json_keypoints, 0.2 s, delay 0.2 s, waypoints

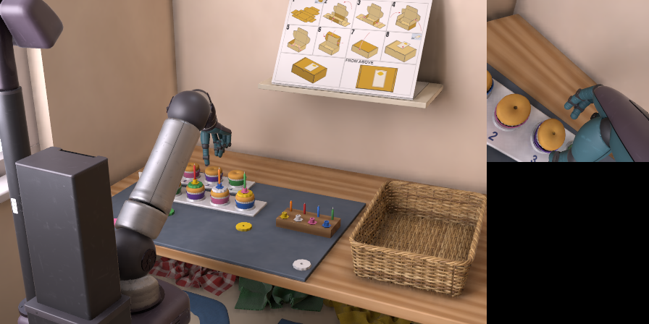R 720 195 96, 0 0 -100, 100 10 0, 62, tips 15 6 125, 23 89 126, 6 78 123, -10 40 66, -21 39 59. Camera -892 -821 830, 81 46 -37, 49 -87 -2
{"arm": {"points": [719.4, 195.4, 216.3, 678.9, 191.4, 96.2, 760.4, 199.3, 96.4], "thumb": [15.0, 6.3, 124.8], "index": [22.6, 88.8, 125.9], "middle": [5.5, 77.6, 122.5], "ring": [-9.6, 40.4, 66.2], "little": [-21.0, 39.5, 59.1]}}

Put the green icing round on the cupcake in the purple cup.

{"arm": {"points": [719.8, 195.5, 216.1, 674.9, 191.0, 96.2, 764.3, 199.7, 96.0], "thumb": [15.0, -12.6, 122.7], "index": [14.7, 105.7, 123.4], "middle": [5.6, 43.2, 75.2], "ring": [-9.7, 40.5, 66.3], "little": [-21.6, 39.5, 58.5]}}
